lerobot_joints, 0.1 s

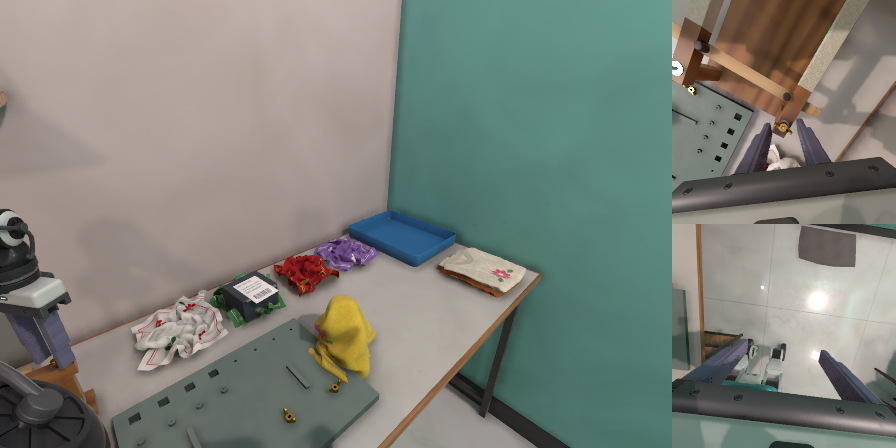R joints 135 32 -106 93 -52 98 -122, 416 -145 416, 0 0 -100, 0 -100 0, 128. L joints 42 130 -97 80 -46 56 152, 19 733 153, 0 0 -100, -61 79 0, 44. Torso joints 388. Base. Head 49 24. Camera 131 69 612, 60 69 -41, 75 -66 0
{"right_j1.pos": 134.9, "right_j2.pos": 31.9, "right_j3.pos": -105.8, "right_j4.pos": 93.0, "right_j5.pos": -52.2, "right_j6.pos": 97.7, "right_j7.pos": -121.6, "right_grip.pos": 100, "left_j1.pos": 42.5, "left_j2.pos": 129.6, "left_j3.pos": -96.8, "left_j4.pos": 80.0, "left_j5.pos": -46.4, "left_j6.pos": 56.5, "left_j7.pos": 152.4, "left_grip.pos": 34, "t1.pos": 388.4, "forward.pos": 0.0, "left.pos": 0.0, "turn_left.pos": 0.0, "pan.pos": 48.7, "tilt.pos": 24.1}

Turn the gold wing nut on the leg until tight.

{"right_j1.pos": 134.9, "right_j2.pos": 31.9, "right_j3.pos": -105.8, "right_j4.pos": 93.1, "right_j5.pos": -52.2, "right_j6.pos": 97.7, "right_j7.pos": -121.6, "right_grip.pos": 100, "left_j1.pos": 42.1, "left_j2.pos": 129.6, "left_j3.pos": -96.9, "left_j4.pos": 80.0, "left_j5.pos": -45.9, "left_j6.pos": 56.3, "left_j7.pos": 153.7, "left_grip.pos": 34, "t1.pos": 388.4, "forward.pos": 0.0, "left.pos": 0.0, "turn_left.pos": 0.0, "pan.pos": 48.6, "tilt.pos": 24.1}
